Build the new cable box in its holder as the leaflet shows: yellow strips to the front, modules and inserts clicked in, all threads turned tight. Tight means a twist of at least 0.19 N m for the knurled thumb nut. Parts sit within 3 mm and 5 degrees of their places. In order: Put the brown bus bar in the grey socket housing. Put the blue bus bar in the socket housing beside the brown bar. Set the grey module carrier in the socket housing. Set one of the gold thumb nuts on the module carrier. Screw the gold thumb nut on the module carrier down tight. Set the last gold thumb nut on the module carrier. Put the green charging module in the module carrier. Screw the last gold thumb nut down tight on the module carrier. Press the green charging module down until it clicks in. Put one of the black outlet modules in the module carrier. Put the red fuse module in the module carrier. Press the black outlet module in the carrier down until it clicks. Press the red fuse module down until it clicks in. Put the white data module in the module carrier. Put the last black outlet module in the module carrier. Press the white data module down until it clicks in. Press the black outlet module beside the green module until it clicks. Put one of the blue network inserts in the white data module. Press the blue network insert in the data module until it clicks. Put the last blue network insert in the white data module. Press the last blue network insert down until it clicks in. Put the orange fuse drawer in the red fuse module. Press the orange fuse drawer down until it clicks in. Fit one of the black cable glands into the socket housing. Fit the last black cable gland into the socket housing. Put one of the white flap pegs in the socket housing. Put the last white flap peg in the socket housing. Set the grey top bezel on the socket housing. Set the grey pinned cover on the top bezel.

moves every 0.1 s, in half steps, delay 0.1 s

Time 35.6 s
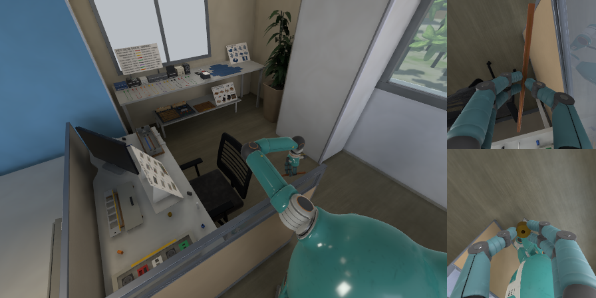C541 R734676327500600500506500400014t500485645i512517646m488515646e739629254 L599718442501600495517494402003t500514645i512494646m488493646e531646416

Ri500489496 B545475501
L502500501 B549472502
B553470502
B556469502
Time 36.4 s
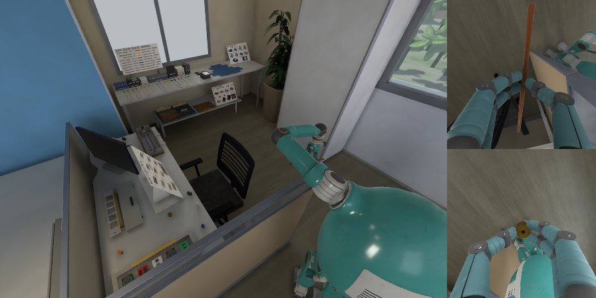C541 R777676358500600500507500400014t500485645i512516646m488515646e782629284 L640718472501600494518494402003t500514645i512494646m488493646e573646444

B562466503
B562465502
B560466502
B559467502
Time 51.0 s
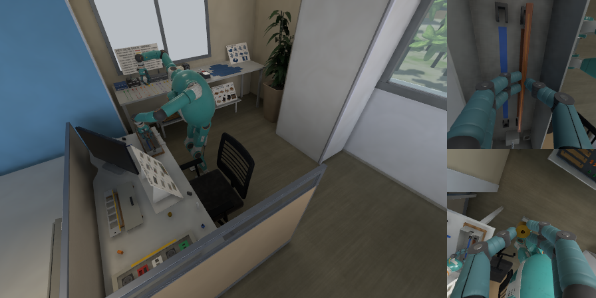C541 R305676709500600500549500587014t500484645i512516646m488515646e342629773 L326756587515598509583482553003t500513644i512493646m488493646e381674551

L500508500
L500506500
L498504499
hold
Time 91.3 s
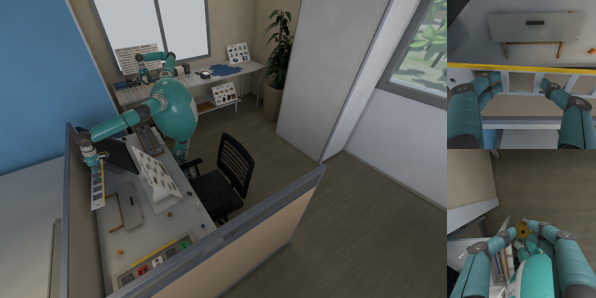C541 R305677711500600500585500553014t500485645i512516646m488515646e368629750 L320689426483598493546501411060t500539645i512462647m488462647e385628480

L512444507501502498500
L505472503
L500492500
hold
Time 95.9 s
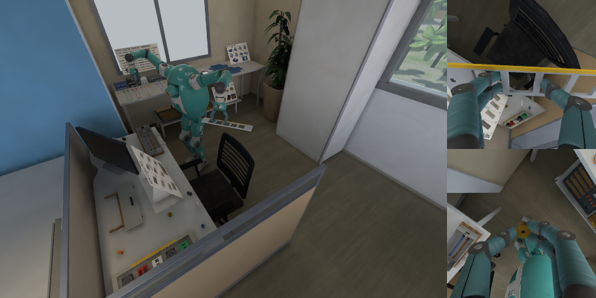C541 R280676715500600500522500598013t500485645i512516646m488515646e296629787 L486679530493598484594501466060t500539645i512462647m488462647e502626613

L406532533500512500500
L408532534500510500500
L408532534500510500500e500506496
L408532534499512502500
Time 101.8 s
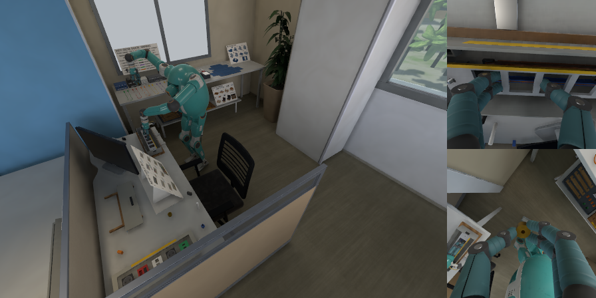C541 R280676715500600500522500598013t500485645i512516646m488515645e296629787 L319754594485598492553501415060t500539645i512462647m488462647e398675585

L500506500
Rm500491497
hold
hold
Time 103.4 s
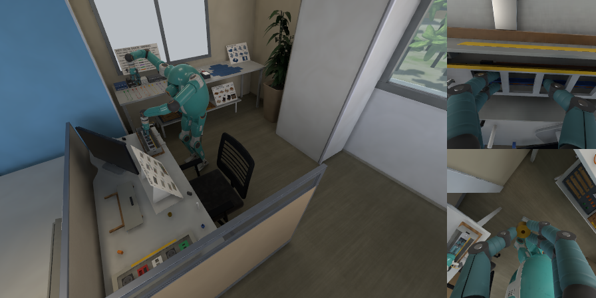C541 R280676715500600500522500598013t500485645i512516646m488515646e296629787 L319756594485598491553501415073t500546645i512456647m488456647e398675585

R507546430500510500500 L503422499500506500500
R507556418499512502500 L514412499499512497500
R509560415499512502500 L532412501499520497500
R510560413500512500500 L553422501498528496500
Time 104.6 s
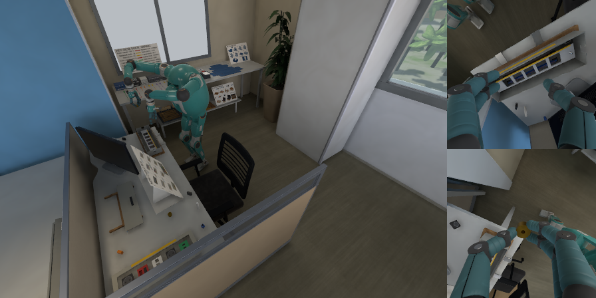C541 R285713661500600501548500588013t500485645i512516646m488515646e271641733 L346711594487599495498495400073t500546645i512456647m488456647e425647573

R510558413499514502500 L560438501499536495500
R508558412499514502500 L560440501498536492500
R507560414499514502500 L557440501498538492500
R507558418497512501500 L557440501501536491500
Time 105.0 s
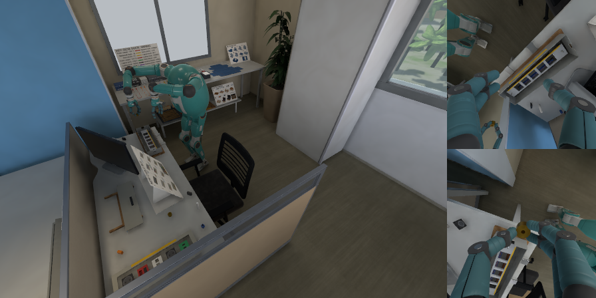C541 R286727642500600501557499582013t500485645i512516646m488515646e272650712 L360697595490599497469494405073t500546645i512456647m488456647e437639573

R506546431497510501500 L560440501501536491500
R505530452 L560440501500536493500
R503516476500504500500 L559440503501536491500
L556442503501536491500
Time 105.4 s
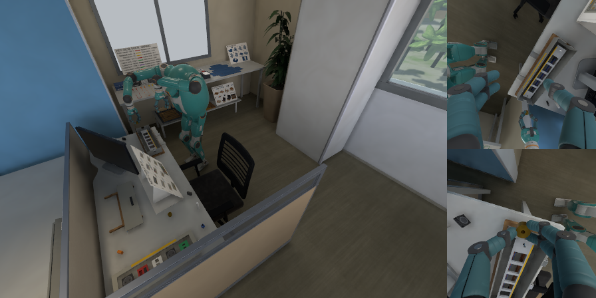C541 R288737627500600501563500578013t500485645i512516646m488515646e278659697 L373684595495600499444496418073t500546645i512456647m488456647e448633575

R497500501497500501500 L546454502500530493500
L532468501500520496500
L516482500500510496500
L505494499
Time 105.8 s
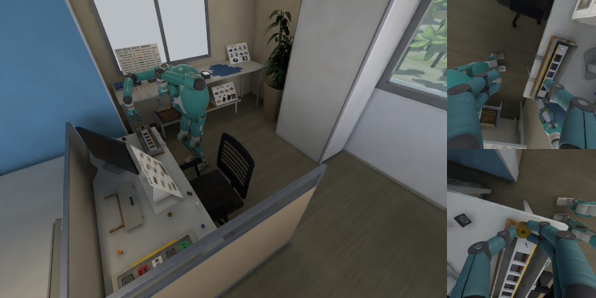C541 R287738626499600500563500577013t500485645i512516646m488515646e278659697 L383673595499600499427499432073t500546645i512456647m488456647e455630578

hold
hold
hold
B499505500
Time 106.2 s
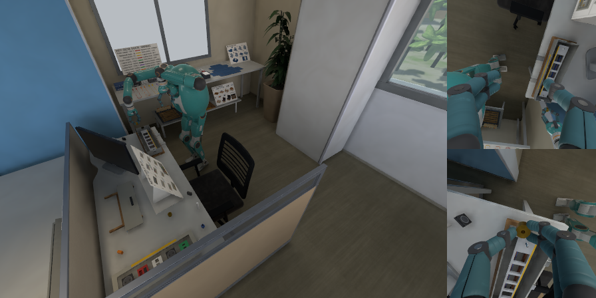C541 R287738626499600500563501577013t500485645i512516646m488515646e278659697 L384673595500600499426500433073t500546645i512456647m488456647e455630578

B497513499
B495520499
R507498497502500501500 B493526499
B493528499
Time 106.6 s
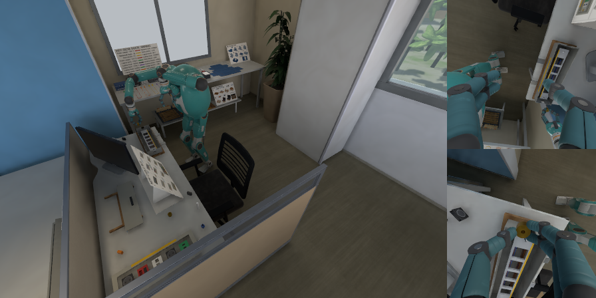C541 R293738623500600500563500577013t500485645i512516646m488515646e282659695 L389673592501600499426500433073t500546645i512456647m488456647e459630575

B493527498
B495523499
B496516499
B498507500
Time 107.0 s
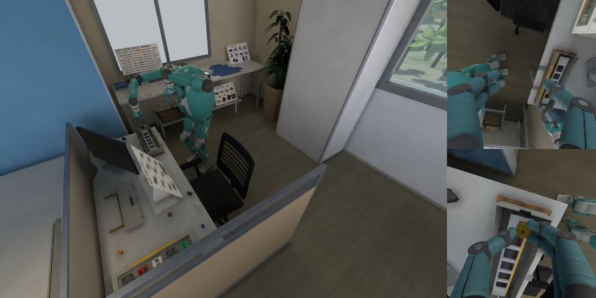C541 R303738617499600500564500577013t500485645i512516646m488515646e293659689 L400673586500600499425500433073t500546645i512456647m488456647e469630569

hold
L495498504500500500500
hold
hold
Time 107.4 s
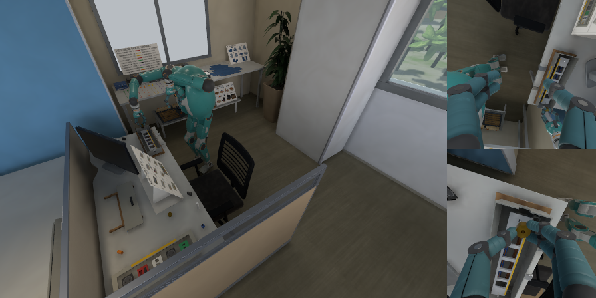C541 R304738618499600500564500577013t500485645i512516646m488515646e295659688 L400673586500600500425500433073t500546645i512456647m488456647e471630569

hold
hold
hold
R500514500
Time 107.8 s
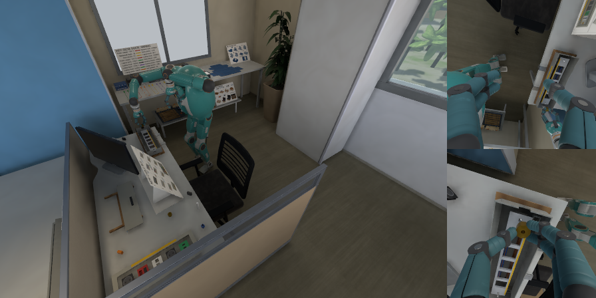C541 R304738617499600500564500577013t500485645i512516646m488515646e295659688 L400673586500600500425500433073t500546645i512456647m488456647e471630569

R500528500
R499532502
R497526501
R500514500
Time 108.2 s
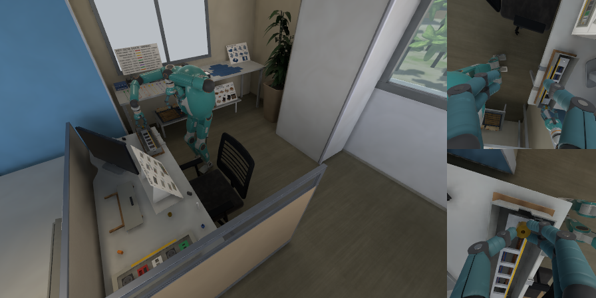C541 R304743617499600500564500577013t500485645i512516646m488515646e295662688 L400673586500600500425500433073t500546645i512456647m488456647e471630568

hold
hold
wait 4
R500504493
R498508487501502498500
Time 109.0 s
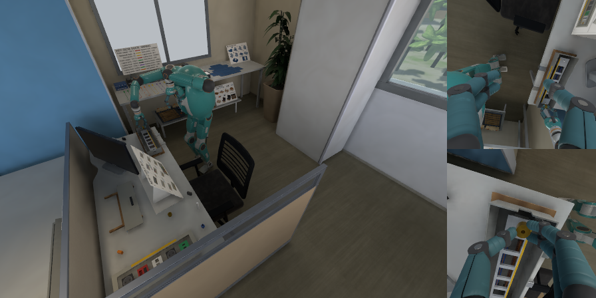C541 R304744617499600500564500577013t500485645i512516646m488515646e296663688 L400673586500600500425500433073t500546645i512456647m488456647e471630568

R499510490
R499510495
R501510498
R500508500
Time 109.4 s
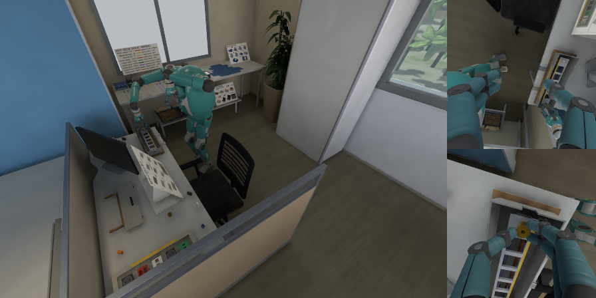C541 R303747615500600501564499576013t500485645i512516646m488515646e297665685 L400673586500600500425500433073t500546645i512456647m488456647e471630568

R500506500
R500506500
R500508500
R500508500
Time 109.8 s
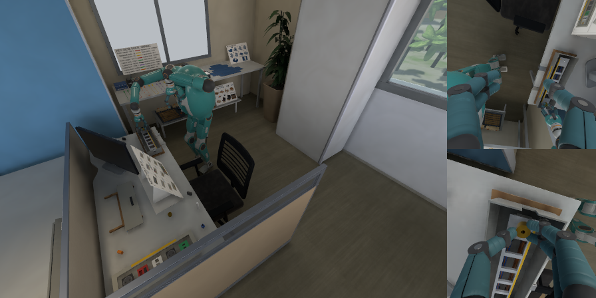C541 R304748615500600501564499576013t500485645i512516646m488515646e297665685 L400673586500600500425500433073t500546645i512456647m488456647e471629569

hold
R500500500
hold
hold
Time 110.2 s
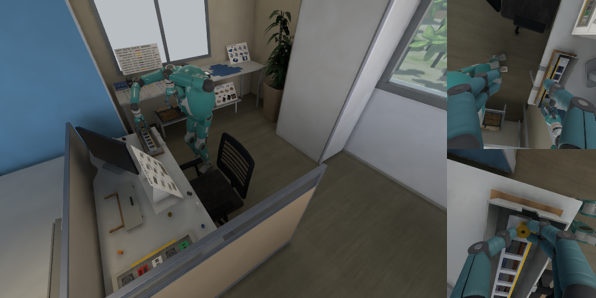C541 R303749615500600501564499576013t500485645i512516646m488515646e297666685 L400673586500600500425500433073t500546645i512456647m488456647e471630568

R500504500
R500506500
R500506500
R501502498500506500500
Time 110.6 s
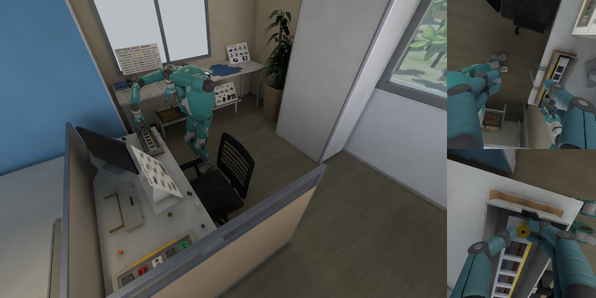C541 R303750616500600501565499576013t500485645i512516646m488515646e297666685 L400673586500600500425500433073t500546645i512456647m488456647e471630568

R500500500500528500500
R500500500500554500500
R500500500500576500500
R499500502499592502500
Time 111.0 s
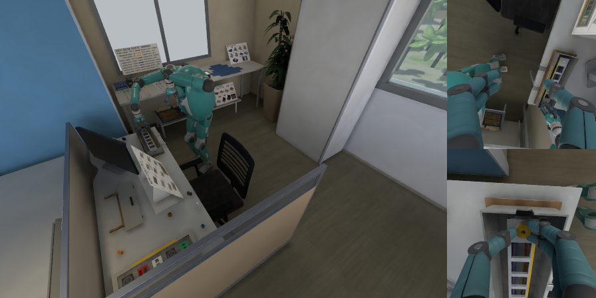C541 R303750616500600501584499554013t500485645i512516646m488515646e297667685 L400673586500600500425500433073t500546645i512456647m488456647e471630568

R501500503499598502500
R501500503498596499500
R502500501498584499500
R502500501500568500500
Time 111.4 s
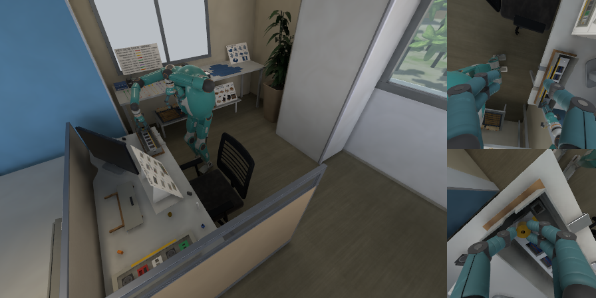C541 R303750616501600500599499486013t500485645i512516646m488515646e297667686 L400673586500600500425500433073t500546645i512456647m488456647e471630568

R502500501500540500500
hold
hold
Rt500511495i500491497m500493498
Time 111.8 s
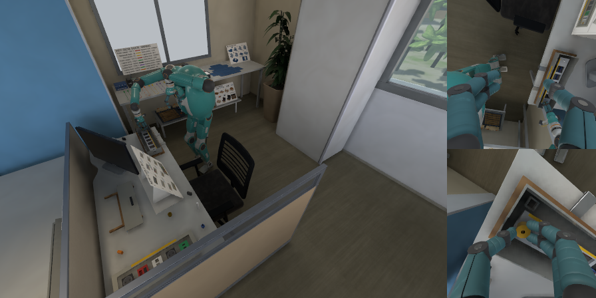C541 R303750616501600500592499462015t500484645i512516646m488515646e297667687 L400673586500600500425500433073t500546645i512456647m488456647e471630568

Rt500504498i500497499m500498499
Rt500499500i500501500m500501500
Rt500498500i500502500m500502500
Rt500497500i500504500m500504500
Rt500497500i500505500m500505500
Rt500486500i500513501m500513501
Rt500483500i500511501
Rt500483500
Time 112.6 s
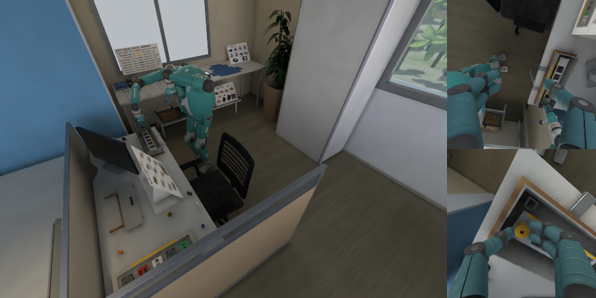C541 R304750616501600500593499462026t500479645i512523646m488522646e297667686 L400673586500600500425500433073t500546645i512456647m488456647e471630569

Rt500486500m500504500
Rt500488500
Rt500488500
Rt500489501m500501500
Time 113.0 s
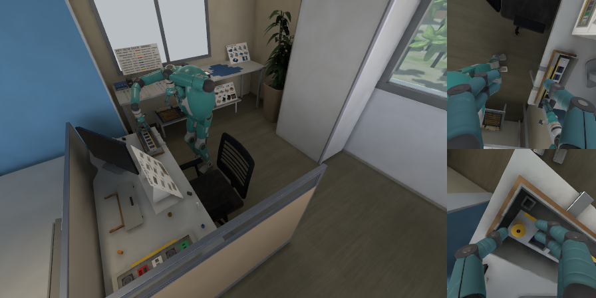C541 R305749615501600500593499463044t500469644i512530647m488530647e297667686 L401673586500600500425500433073t500546645i512456647m488456647e471630568

Rt500489501
R489502507
R489494507502504501500t500489502e496488502
R489484507502512501500
R493484503499542502500
R500490500499572502500
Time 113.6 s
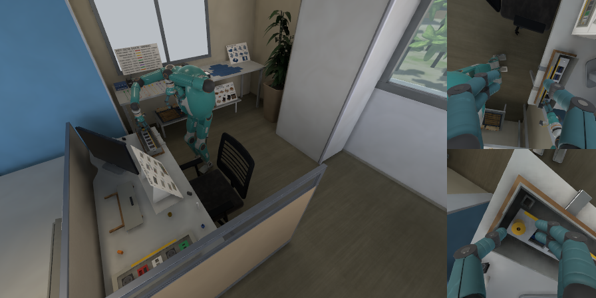C541 R304748615501600500592499460047t500466645i512530647m488531647e297666686 L400673586500600500425500433073t500546645i512456647m488456647e471630568

R504502498502580501500t500492501
R504512498501574503500t500493501
R501518498499546502500t500495501
R501516498t500503500
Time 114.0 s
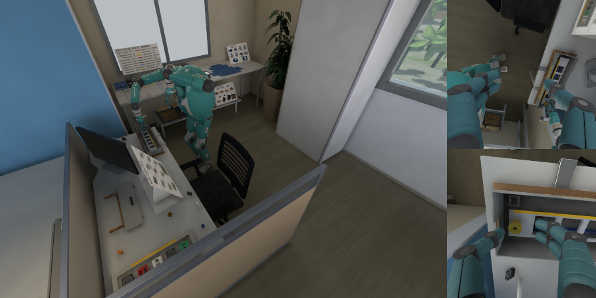C541 R305747614499600500558500419053t500461646i512530647m488531647e298666684 L400673586500600500425500433073t500546645i512456647m488456647e471630568

R500510500t500507499
Rt500508499
hold
hold
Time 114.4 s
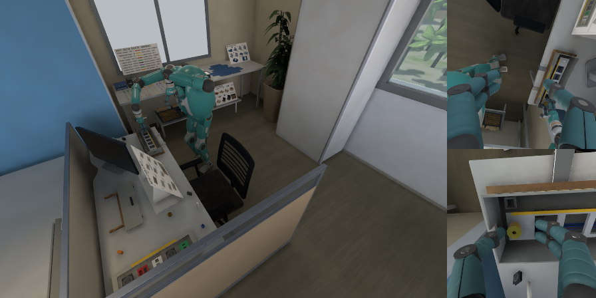C541 R305750614499600500552500415048t500465646i512530647m488531647e298667684 L400673586500600500425500433073t500546645i512456647m488456647e471630568

hold
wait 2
R514500499
R530500497
R534500490
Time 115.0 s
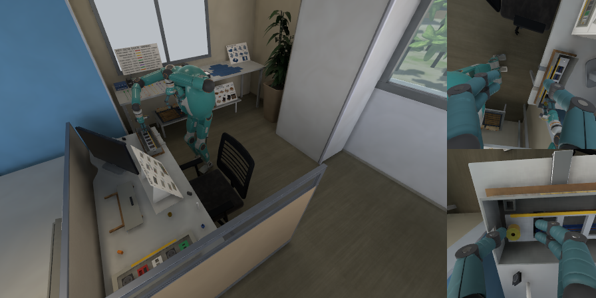C541 R307750614499600500552500415047t500466646i512530647m488531647e298667684 L400673586500600500425500433073t500546645i512456647m488456647e471630568

R529500482
R518500474t500505499
R508500467t500506499
R496500467t500506499
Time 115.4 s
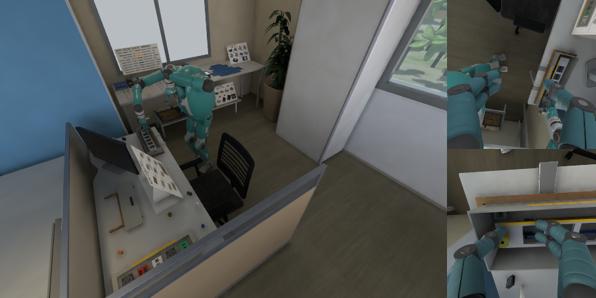C541 R312750610500600500552500414049t500465646i512530647m488531647e300668680 L400673586500600500425500433073t500546645i512456647m488456647e471630568

R481498470t500506499
R469500482t500502500
R467502492
R471502506t500498501
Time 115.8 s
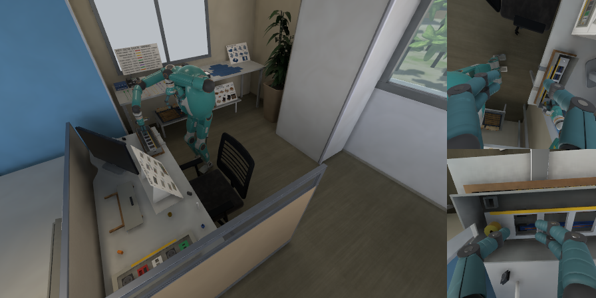C541 R309750605500600500552500415041t500473644i512530647m488531647e304669676 L400673586500600500425500433073t500546645i512456647m488456647e471630568

R474502517t500495501
R481502528t500493502
R492502533t500492502
R506504534t500491501
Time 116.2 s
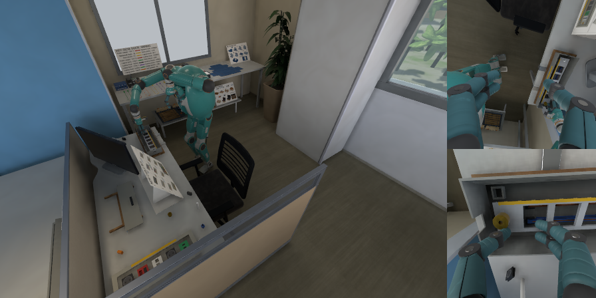C541 R304750608499600499552499415040t500473645i512530647m488531647e301668679 L400673586500600500425500433073t500546645i512456647m488456647e471630568

R518504532t500492501
R530500520t500496500
R533498508
R529500494t500501500
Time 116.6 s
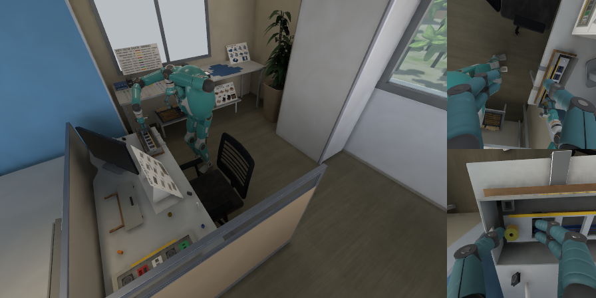C541 R308750613499600499552500415050t500463646i512530647m488531647e298668684 L400673586500600500425500433073t500546645i512456647m488456647e471630568

R525500485t500504500
R517500475t500505499
R507500469t500506499
R496500467t500507499
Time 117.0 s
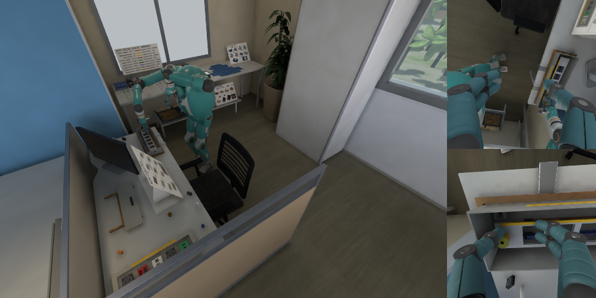C541 R313750610500600500552500415051t500463646i512530647m488531647e300668681 L400673586500600500425500433073t500546645i512456647m488456647e471630568

R481498470t500507499
R467498478t500505499
R463502492
R466502506t500498501
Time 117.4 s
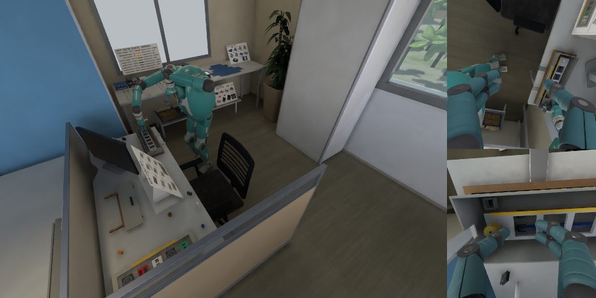C541 R309750605500600500552500415041t500473644i512530647m488531647e304669676 L400673586500600500425500433073t500546645i512456647m488456647e471630568

R474502517t500497501
R482504526t500494502
R489504533t500492502
R504504537t500490502
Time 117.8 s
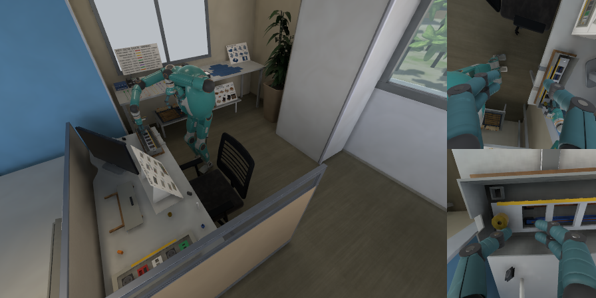C541 R304750608499600499552499415038t500475644i512530647m488531647e302669679 L400673586500600500425500433073t500546645i512456647m488456647e471630568

R515504534t500489501
R520502521
hold
R500500500t500502500
